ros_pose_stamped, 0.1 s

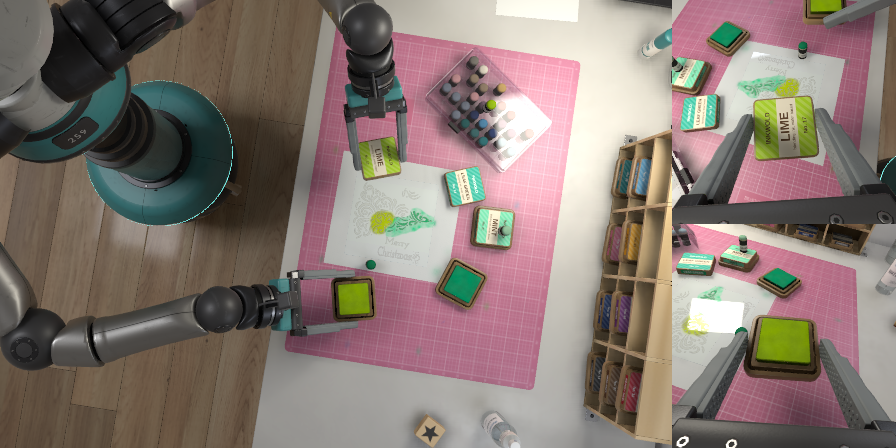R 534 184 74, 49 72 -49, 84 -53 6, 74. L 374 363 114, 63 -30 -72, -43 -90 0, 64. Camera 449 213 1116, -3 3 -100, 59 81 1
right_pose: {position: {x: 0.5344, y: 0.1836, z: 0.0742}, orientation: {x: -0.750, y: -0.430, z: -0.452, w: 0.220}}
right_gripper: {position: 0.0742}
left_pose: {position: {x: 0.3738, y: 0.3627, z: 0.1144}, orientation: {x: 0.904, y: -0.206, z: 0.365, w: 0.081}}
left_gripper: {position: 0.0641}

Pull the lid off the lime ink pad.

right_pose: {position: {x: 0.5428, y: 0.1637, z: 0.0560}, orientation: {x: -0.762, y: -0.410, z: -0.446, w: 0.229}}
right_gripper: {position: 0.0650}
left_pose: {position: {x: 0.3358, y: 0.3891, z: 0.0908}, orientation: {x: 0.916, y: -0.208, z: 0.335, w: 0.074}}
left_gripper: {position: 0.0550}
